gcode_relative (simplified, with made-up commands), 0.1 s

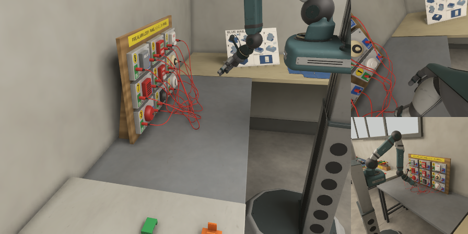R 452 -118 1004, 66 39 -65, 9 -89 -44, 38, tips 15 10 125, 15 84 125, 7 43 74. Base. Camera 155 1236 1442, 34 -83 -45, -93 -36 -4

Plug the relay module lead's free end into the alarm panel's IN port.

G91 G1 X-0.3 Y-0.2 Z-0.3 A-0.3 B0.2 C0.1 S39.0
